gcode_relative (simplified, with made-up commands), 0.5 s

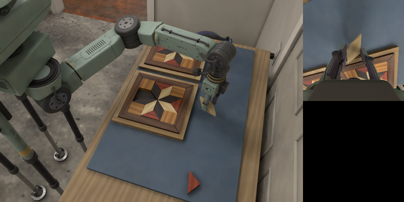R 759 210 87, 0 0 -100, -34 -94 -1, 38. Base. Camera 735 -426 878, -19 58 -79, 95 31 0

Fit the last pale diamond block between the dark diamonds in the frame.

G91 G1 X-105.2 Y4.7 Z1.5 A-0.3 B-0.1 C8.4 S34.8
